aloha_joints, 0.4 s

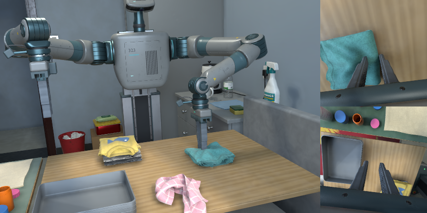R joints 103 48 -96 74 97 -96 -66, 693 -412 262, 0 0 -100, -100 -5 0, 30. L joints 92 33 -115 111 77 -66 171, 565 155 21, 9 0 -100, -100 0 -9, 32. Torso joints 680. Base. Camera 1679 -246 478, -95 20 -23, 21 98 -5
[1.608, 0.583, -2.010, 1.936, 1.343, -1.153, 2.980, 0.25, 1.798, 0.829, -1.668, 1.296, 1.701, -1.680, -1.156, 0.24, 0.680, 0.000, 0.000, 0.000]

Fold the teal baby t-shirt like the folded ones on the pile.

[1.603, 0.583, -2.012, 1.932, 1.339, -1.151, 2.978, 0.23, 1.798, 0.829, -1.668, 1.296, 1.701, -1.680, -1.157, 0.24, 0.680, 0.000, 0.000, 0.000]
